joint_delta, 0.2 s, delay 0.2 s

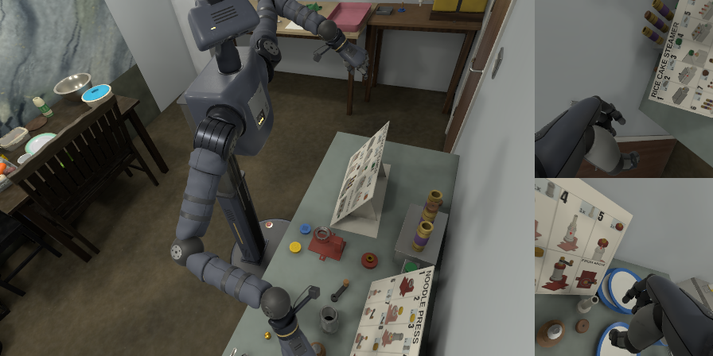R joints -18 46 26 96 27 -65 32, 396 -627 1014, -4 -5 -100, 73 -68 0, 30, tips 15 16 124, 15 78 125, 6 43 74, -10 41 66, -21 40 59. L joints 47 110 -51 138 68 -42 7, 399 399 1241, 22 36 -91, -85 53 0, 32, tips 15 -15 124, 15 -79 126, 6 -43 74, -10 -41 66, -22 -39 59. Torso joints 907. Base. Camera 489 -782 1963, -31 60 -74, 94 29 -15

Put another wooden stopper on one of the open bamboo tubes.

R574407445393356545616500t500500500i500500500m500500500l500500500 L500500500500500500500499t500500500i500500500m500500500r500500500l500500500 B500500500
